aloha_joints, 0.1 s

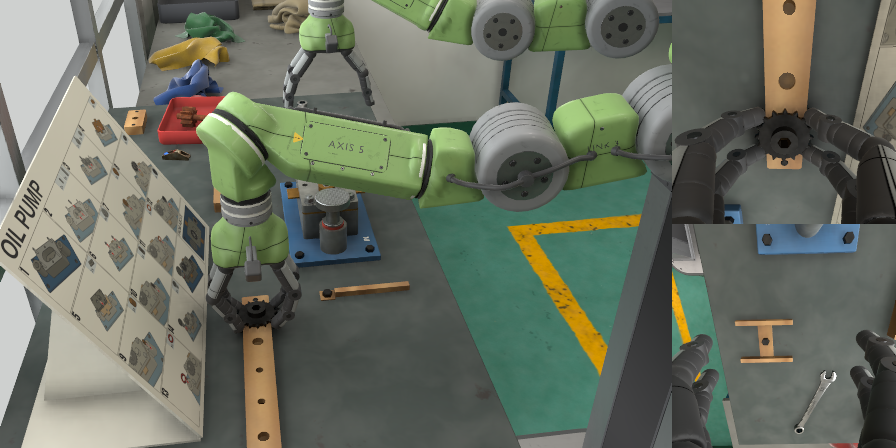R joints 20 -21 93 45 112 158 90, 460 -335 117, 0 1 -100, 100 1 0, 126, tips 18 -72 147, 18 72 147, -18 72 146, -18 -72 146. L joints -8 19 45 37 45 -127 -126, 607 120 18, 0 0 -100, 100 1 0, 33, tips 19 25 147, 18 -24 147, -18 -24 146, -18 25 146. Torso joints 815. Base. Camera 584 834 606, -10 -84 -54, -99 12 -2
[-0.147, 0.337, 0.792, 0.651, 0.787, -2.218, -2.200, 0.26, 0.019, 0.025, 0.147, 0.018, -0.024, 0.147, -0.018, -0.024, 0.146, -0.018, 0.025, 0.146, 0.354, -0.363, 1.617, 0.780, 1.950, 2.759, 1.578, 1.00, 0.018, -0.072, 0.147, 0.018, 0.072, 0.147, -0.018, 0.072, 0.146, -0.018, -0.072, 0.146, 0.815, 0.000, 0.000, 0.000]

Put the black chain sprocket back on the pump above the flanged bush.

[-0.148, 0.334, 0.795, 0.652, 0.789, -2.221, -2.197, 0.14, 0.019, 0.005, 0.140, 0.018, 0.002, 0.136, -0.018, 0.000, 0.137, -0.018, 0.000, 0.137, 0.462, -0.300, 1.571, 0.752, 1.977, 2.721, 1.501, 1.00, 0.019, -0.074, 0.147, 0.018, 0.074, 0.147, -0.018, 0.074, 0.147, -0.018, -0.074, 0.147, 0.815, 0.000, 0.000, 0.000]
